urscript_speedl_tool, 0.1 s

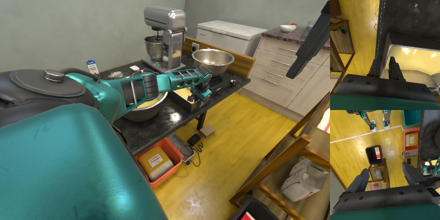R 215 85 136, 0 100 0, -62 0 79, 94. L 191 497 594, 12 96 26, -61 -13 78, 25. Camera 545, 0 68 73, 100 0 0

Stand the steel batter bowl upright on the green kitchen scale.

speedl(in_tool([0.000, 0.000, 0.000, 0.00, 0.00, 0.00]), a=5) # right
rq_move(0) # right
speedl(in_tool([0.000, 0.000, 0.000, 0.00, 0.00, 0.00]), a=5) # left
rq_move(165) # left
